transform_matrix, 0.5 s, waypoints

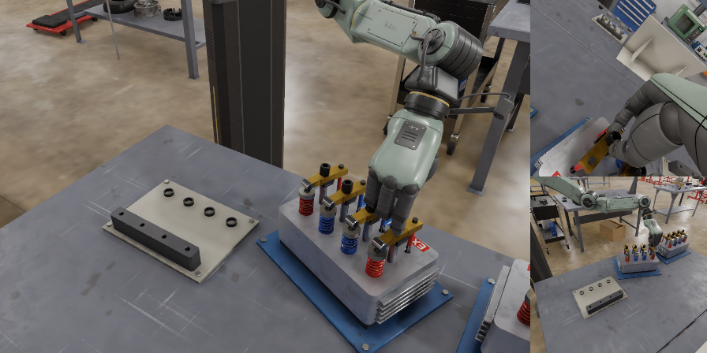R 834 -238 198, 0 -3 -100, 41 -91 3, 2, tips 13 41 149, 25 70 150, 8 54 83, -13 51 74. Base. Camera 1205 -687 703, -69 39 -61, 50 87 -1
matrix: 0.913 0.408 0.003 0.834 0.408 -0.913 -0.032 -0.238 -0.010 0.031 -0.999 0.198; gripper: 0.002; thumb: 0.013 0.041 0.149; index: 0.025 0.070 0.150; middle: 0.008 0.054 0.083; ring: -0.013 0.051 0.074
base: 0.000 0.000 0.000

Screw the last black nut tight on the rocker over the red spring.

matrix: 0.913 0.407 0.003 0.834 0.407 -0.913 -0.032 -0.238 -0.010 0.031 -0.999 0.199; gripper: 0.009; thumb: 0.021 0.036 0.149; index: 0.021 0.076 0.149
